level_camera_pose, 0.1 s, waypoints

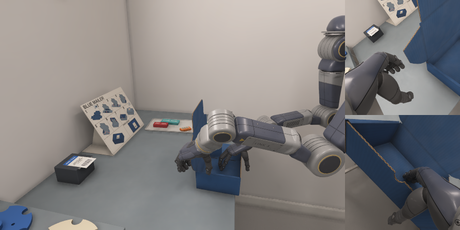R 264 575 849, -7 100 -4, -100 -7 0, 96, tips 15 -12 123, 21 106 124, 4 105 125, -12 107 122, -28 105 102. L 73 419 627, 18 96 19, 80 -3 -60, 62, tips 15 -8 124, 21 -85 126, 4 -85 125, -12 -86 121, -27 -88 109. Base. Camera 1388, -1 35 94, 100 3 0
R566644462493600496400493500096t500500500i500500500m500500500r500500500l500500500 L518605407518596519580497440062t500500500i500500500m500500500r500500500l500500500 B500500500

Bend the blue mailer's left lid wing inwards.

R567647463498600497400498501096t500500501m499493502r499499500 L516610413518597519579497439062 B501500500
